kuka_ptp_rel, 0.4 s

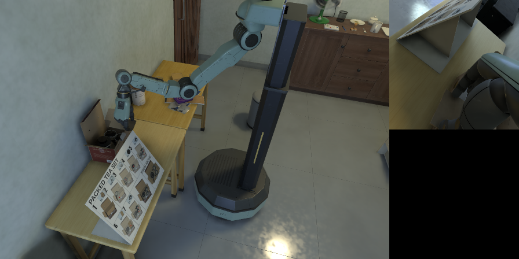R joints -32 42 73 20 -105 -57, 581 388 901, 1 -27 -96, -11 96 -27, 30, tips 19 24 149, 19 91 150, 8 54 76, -14 52 67. Torso joints 607. Base. Camera -54 1312 1881, 20 -70 -68, -95 -31 4

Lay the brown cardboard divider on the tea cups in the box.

PTP_REL {A1 0.73, A2 9.25, A3 -19.53, A4 -2.61, A5 8.23, A6 -4.87}
GRIP(14.2)
